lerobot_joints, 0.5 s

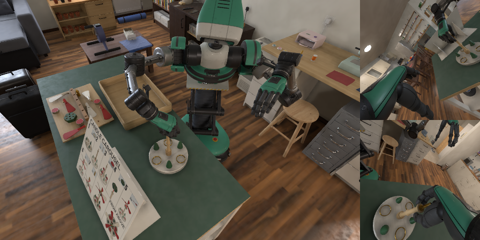R joints 121 43 -96 62 133 -86 -69, 607 -216 190, 1 0 -100, 0 100 0, 20, tips 15 29 124, 23 64 125, 6 64 126, -10 40 66, -22 39 60. L joints 78 38 -20 114 63 -90 1, 557 149 309, 42 -6 -90, -65 67 -35, 96, tips 15 12 123, 21 -106 124, 4 -106 125, -13 -107 122, -28 -104 102. Torso joints 153. Base. Camera 1109 -154 834, -67 -2 -74, -5 100 2
{"right_j1.pos": 120.7, "right_j2.pos": 43.1, "right_j3.pos": -96.2, "right_j4.pos": 62.4, "right_j5.pos": 132.5, "right_j6.pos": -86.2, "right_j7.pos": -68.8, "right_grip.pos": 21, "right_thumb_x.pos": 15.1, "right_thumb_y.pos": 29.1, "right_thumb_z.pos": 124.2, "right_index_x.pos": 23.3, "right_index_y.pos": 64.2, "right_index_z.pos": 125.2, "right_middle_x.pos": 6.0, "right_middle_y.pos": 64.4, "right_middle_z.pos": 125.6, "right_ring_x.pos": -9.8, "right_ring_y.pos": 40.1, "right_ring_z.pos": 65.8, "right_little_x.pos": -21.5, "right_little_y.pos": 38.6, "right_little_z.pos": 59.5, "left_j1.pos": 78.1, "left_j2.pos": 38.2, "left_j3.pos": -20.2, "left_j4.pos": 114.5, "left_j5.pos": 63.2, "left_j6.pos": -90.2, "left_j7.pos": 0.6, "left_grip.pos": 100, "left_thumb_x.pos": 15.0, "left_thumb_y.pos": 12.0, "left_thumb_z.pos": 123.1, "left_index_x.pos": 21.1, "left_index_y.pos": -105.7, "left_index_z.pos": 124.2, "left_middle_x.pos": 4.0, "left_middle_y.pos": -106.2, "left_middle_z.pos": 125.3, "left_ring_x.pos": -12.5, "left_ring_y.pos": -106.9, "left_ring_z.pos": 121.5, "left_little_x.pos": -28.1, "left_little_y.pos": -104.4, "left_little_z.pos": 102.2, "t1.pos": 153.4, "forward.pos": 0.0, "left.pos": 0.0, "turn_left.pos": 0.0}

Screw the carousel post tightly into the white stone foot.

{"right_j1.pos": 120.4, "right_j2.pos": 42.7, "right_j3.pos": -96.0, "right_j4.pos": 61.5, "right_j5.pos": 132.9, "right_j6.pos": -87.3, "right_j7.pos": -69.6, "right_grip.pos": 21, "right_thumb_x.pos": 15.0, "right_thumb_y.pos": 28.7, "right_thumb_z.pos": 124.0, "right_index_x.pos": 23.2, "right_index_y.pos": 64.5, "right_index_z.pos": 125.8, "right_middle_x.pos": 6.0, "right_middle_y.pos": 64.3, "right_middle_z.pos": 125.6, "right_ring_x.pos": -9.8, "right_ring_y.pos": 40.1, "right_ring_z.pos": 65.9, "right_little_x.pos": -21.2, "right_little_y.pos": 38.6, "right_little_z.pos": 59.0, "left_j1.pos": 78.1, "left_j2.pos": 38.2, "left_j3.pos": -20.2, "left_j4.pos": 114.5, "left_j5.pos": 63.2, "left_j6.pos": -90.2, "left_j7.pos": 0.6, "left_grip.pos": 100, "left_thumb_x.pos": 15.0, "left_thumb_y.pos": 12.0, "left_thumb_z.pos": 123.1, "left_index_x.pos": 21.1, "left_index_y.pos": -105.6, "left_index_z.pos": 124.2, "left_middle_x.pos": 4.0, "left_middle_y.pos": -106.2, "left_middle_z.pos": 125.3, "left_ring_x.pos": -12.6, "left_ring_y.pos": -106.9, "left_ring_z.pos": 121.5, "left_little_x.pos": -28.1, "left_little_y.pos": -104.4, "left_little_z.pos": 102.2, "t1.pos": 153.6, "forward.pos": 0.0, "left.pos": 0.0, "turn_left.pos": 0.0}
